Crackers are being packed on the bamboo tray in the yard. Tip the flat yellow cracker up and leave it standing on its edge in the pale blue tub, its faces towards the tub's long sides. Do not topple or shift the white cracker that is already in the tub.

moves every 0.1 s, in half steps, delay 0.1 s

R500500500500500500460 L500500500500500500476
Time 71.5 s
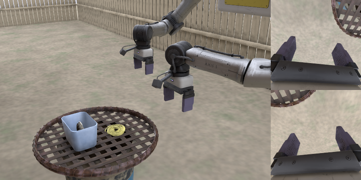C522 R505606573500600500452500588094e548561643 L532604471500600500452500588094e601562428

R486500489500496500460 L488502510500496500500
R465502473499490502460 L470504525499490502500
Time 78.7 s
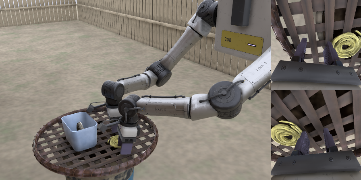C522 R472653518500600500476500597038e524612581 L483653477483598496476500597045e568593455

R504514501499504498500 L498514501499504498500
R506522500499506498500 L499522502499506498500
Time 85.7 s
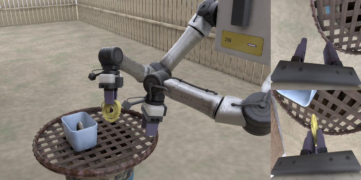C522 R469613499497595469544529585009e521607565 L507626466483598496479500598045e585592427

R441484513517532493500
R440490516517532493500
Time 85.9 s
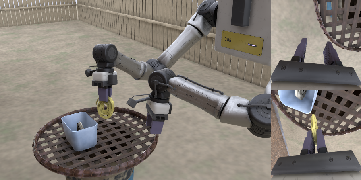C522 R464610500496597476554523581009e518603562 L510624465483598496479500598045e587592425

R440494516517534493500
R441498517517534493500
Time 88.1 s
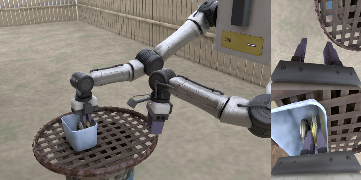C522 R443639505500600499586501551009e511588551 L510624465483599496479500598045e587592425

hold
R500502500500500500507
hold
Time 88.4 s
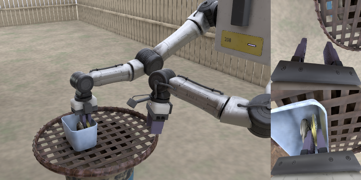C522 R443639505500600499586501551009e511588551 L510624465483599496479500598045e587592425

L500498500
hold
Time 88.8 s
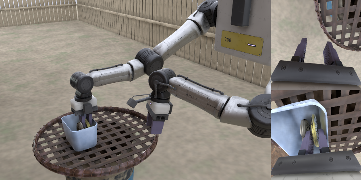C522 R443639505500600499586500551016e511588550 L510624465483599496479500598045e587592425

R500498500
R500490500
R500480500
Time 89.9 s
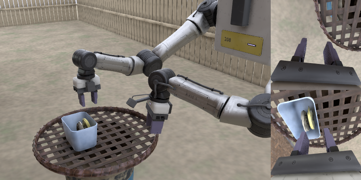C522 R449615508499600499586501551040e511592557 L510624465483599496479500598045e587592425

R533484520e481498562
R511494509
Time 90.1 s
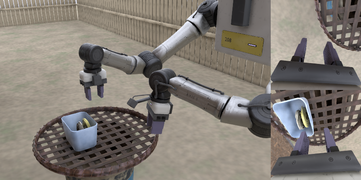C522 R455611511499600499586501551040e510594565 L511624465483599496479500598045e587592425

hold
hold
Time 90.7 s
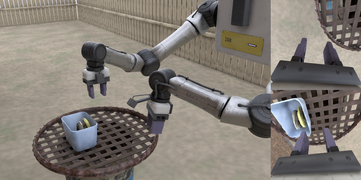C522 R456611512500600499586501551040e509593568 L511624465483599496479500598045e587592425

hold
hold
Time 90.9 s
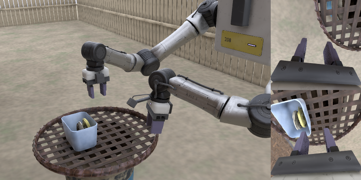C522 R456611512500600499586501551040e509593568 L510624465483599496479500598045e587592425

hold
hold
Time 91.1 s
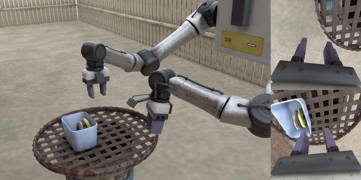C522 R456611512500600499586501551040e509593568 L510624465483599496479500598045e587592425

hold
hold
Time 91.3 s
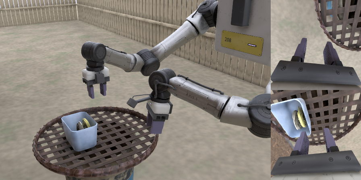C522 R456611512500600499586501551040e509593568 L510624465483599496479500598045e587592425

hold
hold
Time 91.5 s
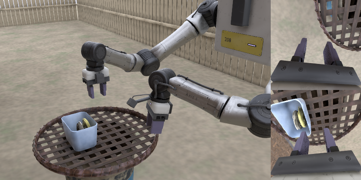C522 R456611512500600499586501551040e509593568 L510624465483599496479500598045e587592425

hold
hold
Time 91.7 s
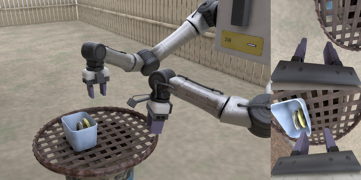C522 R456611512500600499586501551040e509593568 L510624465483599496479500598045e587592425

done
